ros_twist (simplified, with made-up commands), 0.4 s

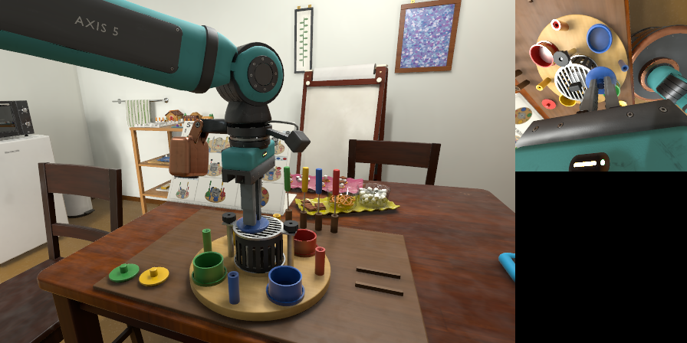R 433 -258 160, 1 1 -100, -100 -6 -1, 13. Camera 36 -459 359, 87 41 -27, 42 -91 -3

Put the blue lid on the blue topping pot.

twist: {linear: {x: -0.009, y: -0.090, z: -0.136}, angular: {x: 0.01, y: 0.01, z: -0.04}}
gripper: {position: 0.008}
